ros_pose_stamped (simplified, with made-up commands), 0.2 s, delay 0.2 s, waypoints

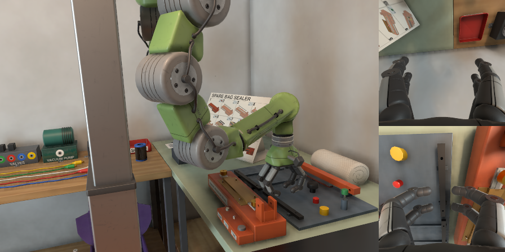R 363 -70 59, 0 1 -100, -100 -5 0, 34, tips 19 -25 131, 18 25 131, -18 25 131, -18 -25 130. L 186 771 328, 5 25 -97, -99 12 -1, 126, tips 18 74 147, 18 -74 147, -18 -74 147, -18 74 147. Base. Camera -116 -852 472, 25 94 -22, 96 -27 -6
right_pose: {position: {x: 0.3631, y: -0.0701, z: 0.0588}, orientation: {x: -0.723, y: 0.690, z: 0.003, w: 0.004}}
right_gripper: {position: 0.0343}
right_thumb: {thumb_x: 0.0185, thumb_y: -0.0251, thumb_z: 0.1309}
right_index: {index_x: 0.0184, index_y: 0.0251, index_z: 0.1309}
right_middle: {middle_x: -0.0184, middle_y: 0.0253, middle_z: 0.1309}
right_ring: {ring_x: -0.0184, ring_y: -0.0246, ring_z: 0.1303}
left_pose: {position: {x: 0.1856, y: 0.7707, z: 0.3280}, orientation: {x: -0.657, y: 0.743, z: 0.080, w: 0.102}}
left_gripper: {position: 0.1261}
left_thumb: {thumb_x: 0.0184, thumb_y: 0.0740, thumb_z: 0.1466}
left_index: {index_x: 0.0184, index_y: -0.0741, index_z: 0.1465}
left_middle: {middle_x: -0.0184, middle_y: -0.0741, middle_z: 0.1465}
left_ring: {ring_x: -0.0184, ring_y: 0.0741, ring_z: 0.1465}
base: {forward: 0.0000, left: 0.0000, turn_left: 0.000}

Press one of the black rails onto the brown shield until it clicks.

right_pose: {position: {x: 0.3637, y: -0.0718, z: 0.0502}, orientation: {x: -0.724, y: 0.690, z: 0.000, w: 0.005}}
right_gripper: {position: 0.0336}
right_thumb: {thumb_x: 0.0185, thumb_y: -0.0245, thumb_z: 0.1300}
right_index: {index_x: 0.0184, index_y: 0.0251, index_z: 0.1310}
right_middle: {middle_x: -0.0184, middle_y: 0.0253, middle_z: 0.1310}
right_ring: {ring_x: -0.0184, ring_y: -0.0239, ring_z: 0.1302}
left_pose: {position: {x: 0.1847, y: 0.7704, z: 0.3285}, orientation: {x: -0.657, y: 0.742, z: 0.083, w: 0.103}}
base: {forward: 0.0002, left: 0.0002, turn_left: 0.000}
